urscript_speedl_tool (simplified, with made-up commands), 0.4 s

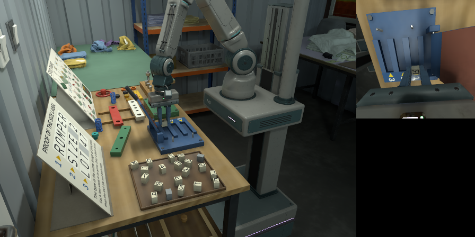R -63 510 978, 0 100 -1, -94 0 -35, 21. Base. Camera 569, -1 46 89, 100 1 0

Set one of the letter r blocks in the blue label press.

speedl(in_tool([-0.007, 0.002, 0.026, 0.00, 0.00, 0.00]), a=5)
rq_move(255)
set_base([0.000, 0.000, 0.000])
